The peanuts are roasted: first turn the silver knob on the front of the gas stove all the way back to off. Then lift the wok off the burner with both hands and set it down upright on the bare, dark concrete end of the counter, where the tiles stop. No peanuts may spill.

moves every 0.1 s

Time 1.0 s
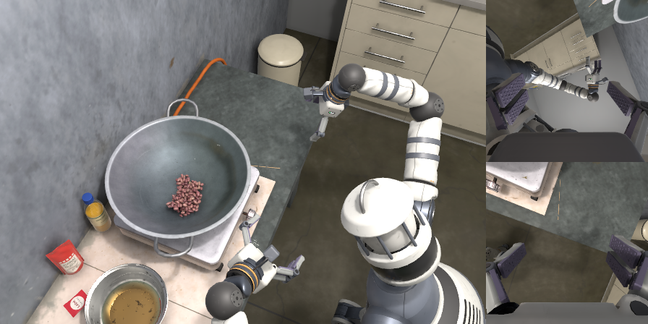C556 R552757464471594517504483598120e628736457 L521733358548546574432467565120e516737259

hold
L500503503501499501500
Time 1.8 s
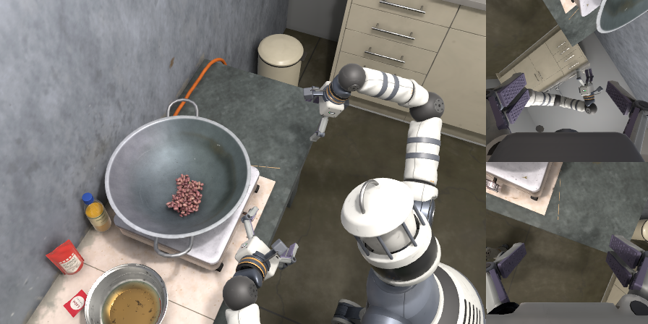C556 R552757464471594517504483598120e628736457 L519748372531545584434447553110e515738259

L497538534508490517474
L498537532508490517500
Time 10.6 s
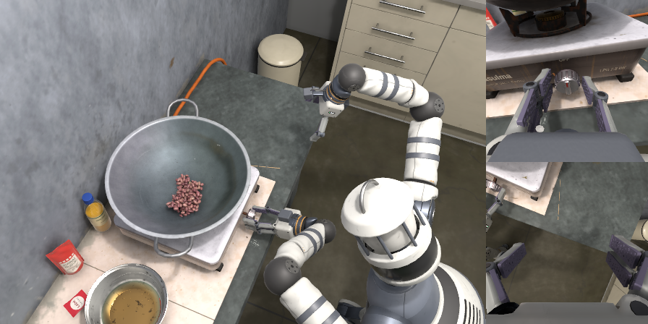C556 R552757464471594517504483598120e629735457 L510813412414535538544511589056e525757344

hold
hold
R499500500
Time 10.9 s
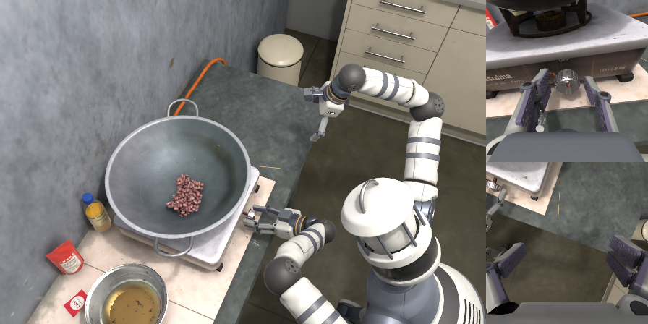C556 R552757464471594517504483598120e629735457 L510813412414535538544511589055e525757344

R496500501500502501500 L503500499502500499500
R491501502500504503497 L506500498504501499500
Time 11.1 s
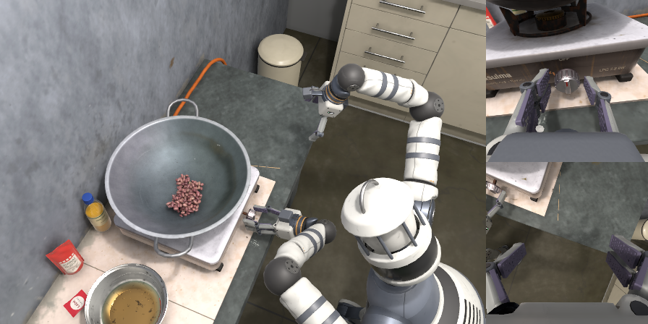C556 R551757464470594518506483598120e628735457 L511813412415535539545510589055e525757344

R485501504500506506500 L510499496508501497500
R479501505500508508500e492503503 L512498494512500495500
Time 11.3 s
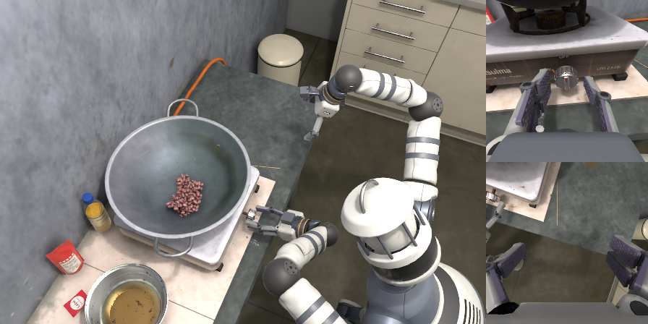C556 R548757465467592519511484598118e627735457 L513812411416534542545503589055e524757344

R474501506500510510486e490503503 L511496491515500493500
R471502507499511511478e489503503 L507494488516501491500
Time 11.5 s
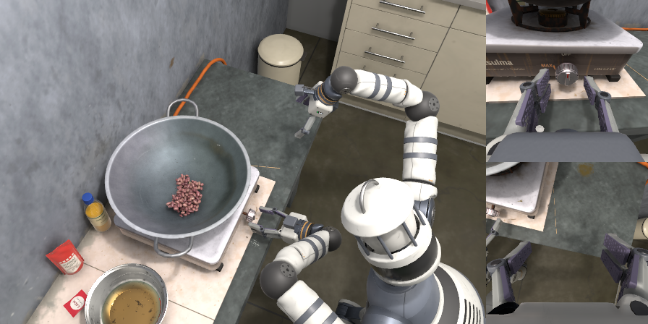C556 R542758466463590521519485597099e625735458 L515811409418534546545491589055e522758342

R470502507499512512500e489501502 L499487482515503489500
R469502507499512512489 L491480477513505487496
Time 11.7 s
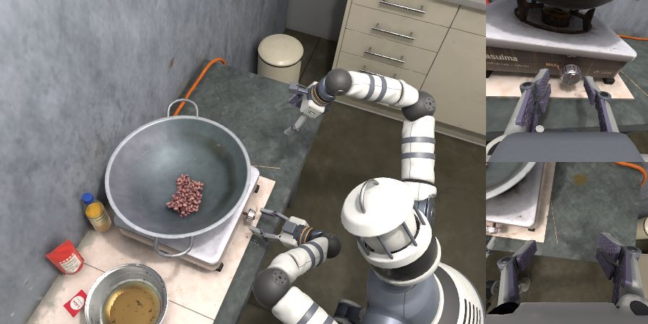C556 R536758468458587524528488595092e623736458 L515809405422536551546478586055e518757337

R469501507499511512500 L482474471511506486500
R470501507498511512488 L477471467509507485493
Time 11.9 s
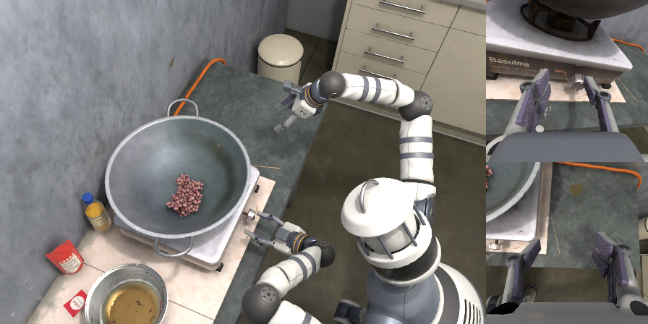C556 R530759469453584526536491593080e620735458 L511803399428539557547467582055e512753327

R470501507498511513500 L474468465509507485500
R470502507498511513488 L473469464508507484500e482486410
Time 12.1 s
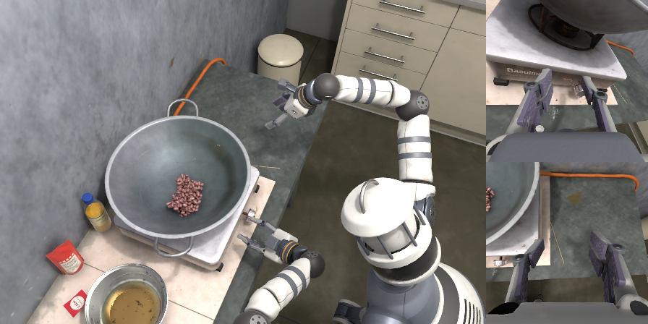C556 R524759470448581529544496590069e618735458 L506797392436543563547458577048e506748310

R470502507498510513500 L473469463508507483497e492493406
R470501507497510513488 L473469462507507483493
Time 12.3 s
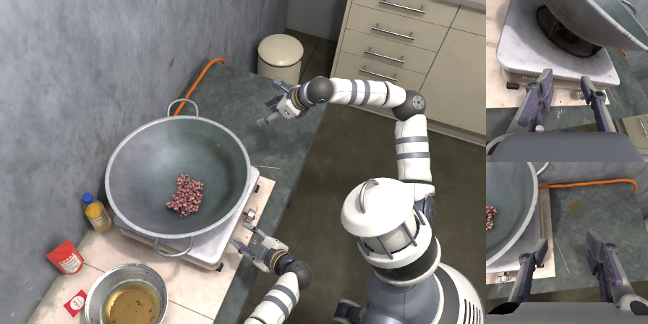C556 R518759472444577531550502587057e616735458 L501791385444547568545448573042e504746292

R470501507497510513500 L472469462507507483500
R470501507496510513489 L471471463506507483497
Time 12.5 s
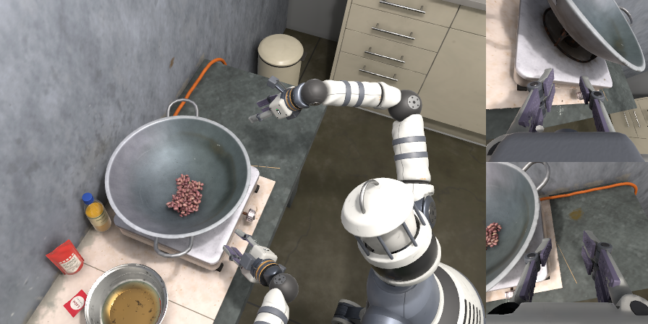C556 R512760473440573533556508583046e613734458 L496785377453550573542440568039e506745274

R470501507496509513500 L470471464506507482500
R470501508496509514494 L468470464506507482497e525500449
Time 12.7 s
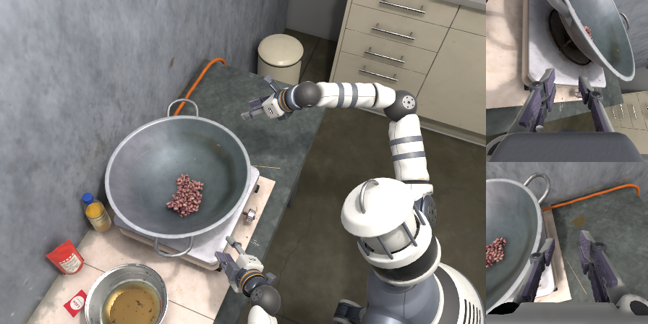C556 R506760474436569535560516579036e610734457 L490780370463553577537433564035e511744261

R470501507496509514500 L466470466506506482500e517512463
R470502507496508514500 L464472468505506482500e508518477
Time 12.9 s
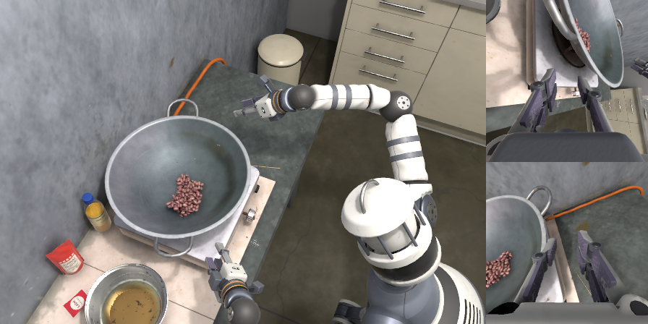C556 R500760476432564537563524574033e607735457 L483774363473553580531426560035e515746253

R469502507496508514500 L463474470504507481500
R470501508495508514500 L461475472503507481500
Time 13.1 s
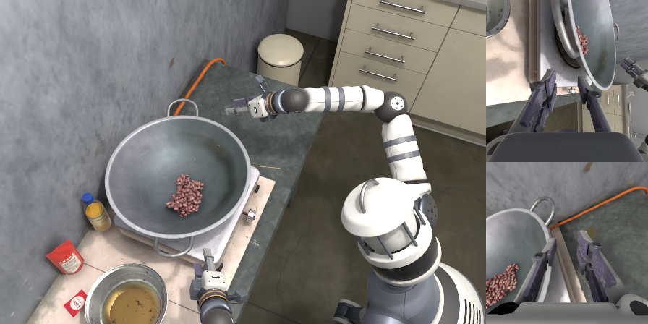C556 R494761477429558539564532570033e603735457 L476769357484554582524421557035e516749250

R470502508494508514500 L459478474502507481500
R470501507495507514500e481512500 L457479477502507482500
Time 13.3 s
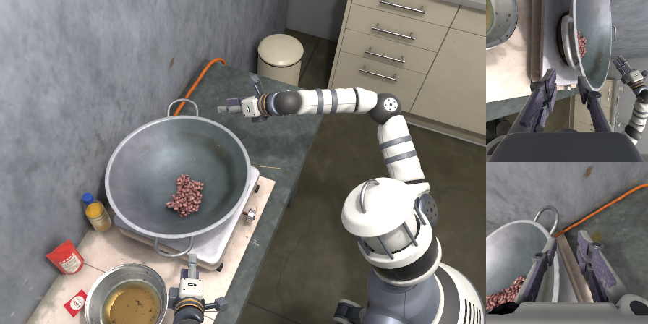C556 R489761478426555540564538566033e599736456 L469765353492555583518418555035e514751253

R472501506495506513500e482515501 L459482482501506483500
R476501506496505512500 L463484486501505485500
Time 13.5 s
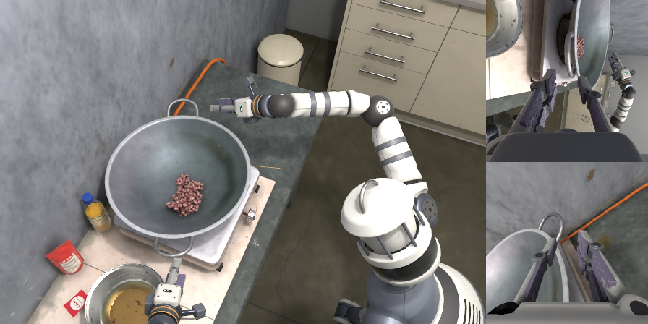C556 R482761480423549541563548561033e595739456 L459761348505554584508416553035e510751260

R482500505497504509500 L472489491500504489500e482499545
R488500503498502506500 L481494495500503493500e488502537
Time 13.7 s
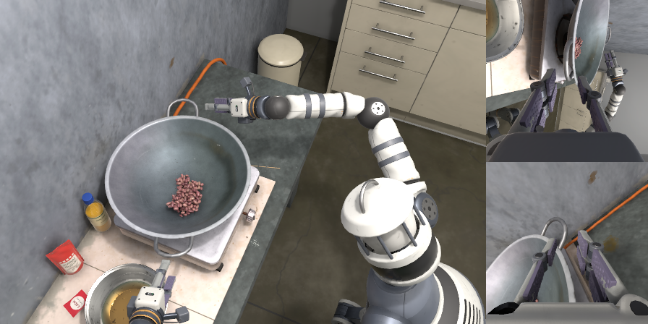C556 R479762481422545542562552558033e592740456 L454758346511553584504415552035e506750269

R494499501499501504500 L491499498
L497501500499500499500
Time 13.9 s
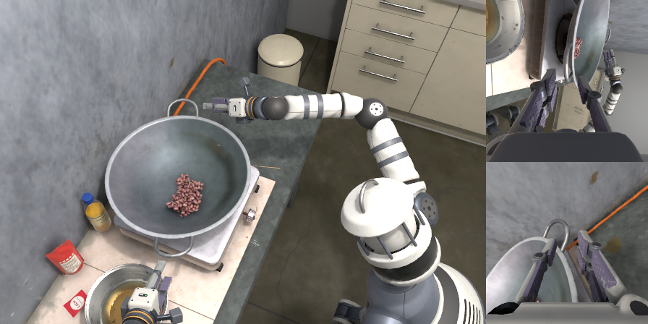C556 R478762481421544542561554558033e591741456 L453758346512552584503415552035e505750274

hold
hold
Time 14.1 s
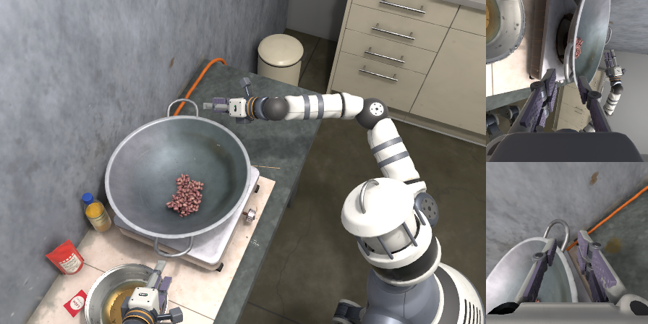C556 R478762481421544543561554558033e591741456 L453758346512553584503415553035e505750274

L500501501
R496502503 L501503505
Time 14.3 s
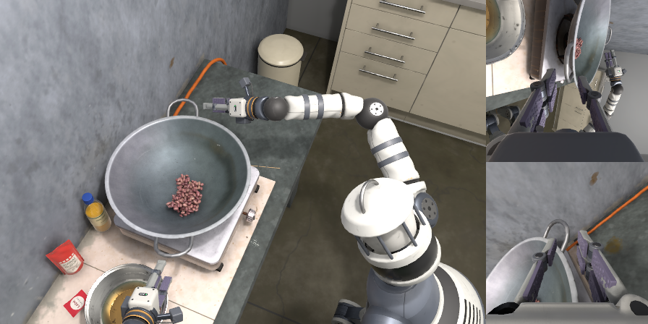C556 R478762481421544543561554558033e591741456 L453758346512553584503415553035e505750274

R491505505 L502506509
R485509508 L502511516
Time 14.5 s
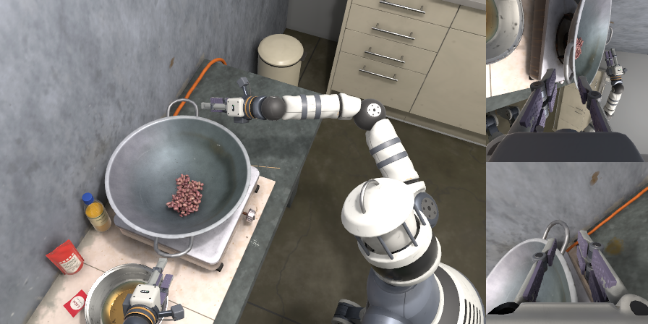C556 R476762482421544542561554558033e590741455 L453759348512553584503415553035e505751274

R480512510 L503514521
R478512512 L503515524
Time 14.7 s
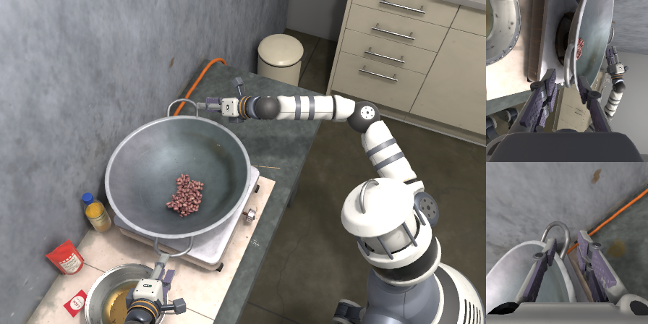C556 R471765484421544542561554558033e586742454 L454763353512553584503415553035e504752275

R479512512 L503514523
R483510510e480514494 L503513519
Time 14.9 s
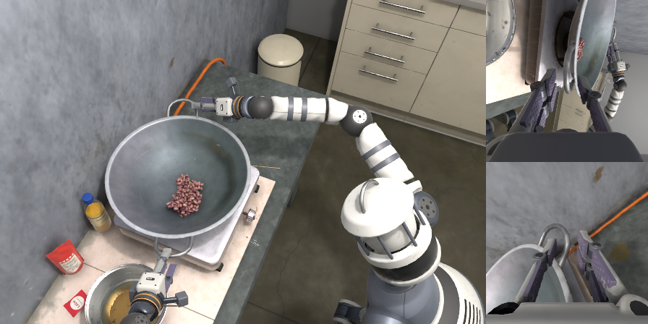C556 R467768487421544542561554558033e581744452 L454766358512553584503415553035e504753276

R486508508 L503510515
R491505506 L502507510
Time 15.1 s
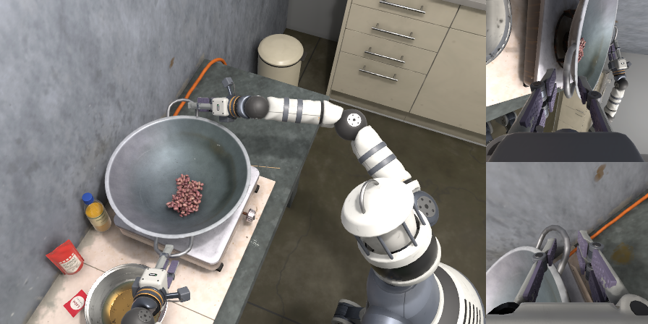C556 R465769488421544542561554558033e577747451 L455767360512553584503415553035e503754277

R494503504 L501504507
hold
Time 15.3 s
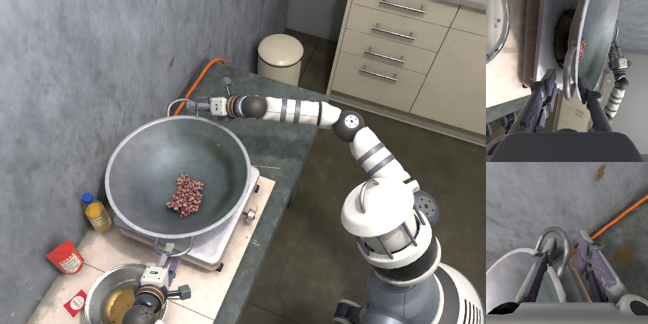C556 R464770489421544542561554558033e576748450 L455768361512553584503415553035e503755278

hold
hold
R500500500500501500466 L500500500500500500465
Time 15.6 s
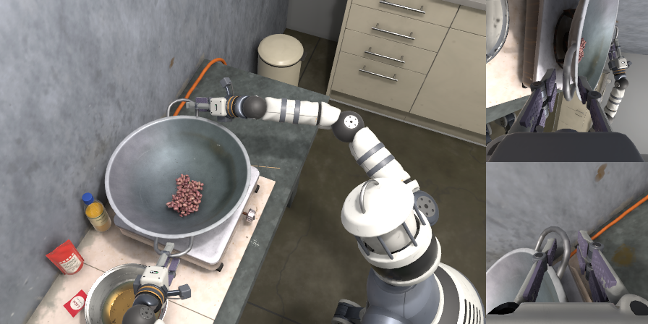C556 R464770489421544542561554558033e575748450 L455768361512553584503415553035e503755278

hold
hold
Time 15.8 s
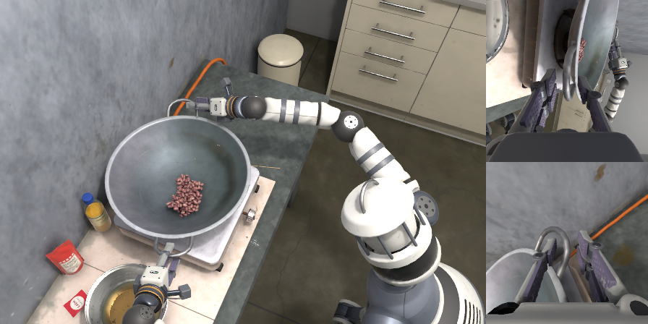C556 R464770489421544543561554557033e575748450 L455768361512553584503415553035e503755278

hold
hold
